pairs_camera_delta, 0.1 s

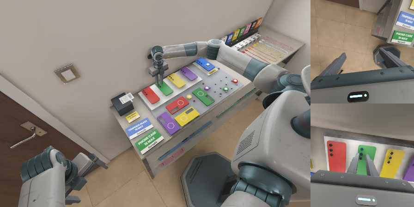R 31 -149 1078, 7 57 82, 83 -49 27, 26. L -245 301 559, 7 57 82, 58 -69 43, 128. Base. Camera 866, -6 -57 -82

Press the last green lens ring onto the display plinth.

R: position x=+59 y=+3 z=-15 rotation rx=-0.1 ry=+2.1 rz=+3.4 | L: position x=+1 y=+0 z=-1 rotation rx=+0.0 ry=-0.1 rz=+0.1 | base forward=+0 left=+0 turn_left=+0.0
